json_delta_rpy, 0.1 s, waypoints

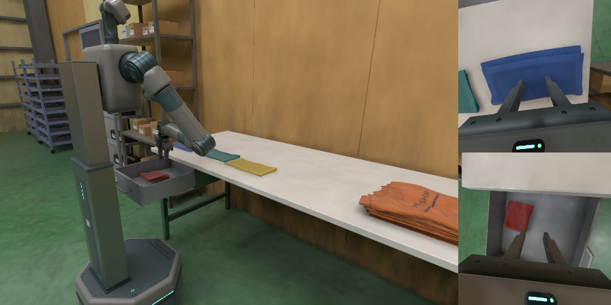R 309 70 814, 12 40 -91, 3 -91 -40, 47. L 628 266 838, 0 0 -100, 0 100 0, 58. Base. Camera -511 -1357 1356, 67 68 -30, 71 -70 -1

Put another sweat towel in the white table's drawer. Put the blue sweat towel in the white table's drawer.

{"right": {"position": {"x": 14.8, "y": -84.7, "z": 50.0}, "rotation": {"roll": -9.8, "pitch": 2.4, "yaw": -0.2}, "grip": 0.41}, "left": {"position": {"x": -0.7, "y": 0.1, "z": -0.2}, "rotation": {"roll": -0.2, "pitch": 0.1, "yaw": -0.1}}, "base": {"forward": 0.4, "left": 0.0, "turn_left": 0.0}}
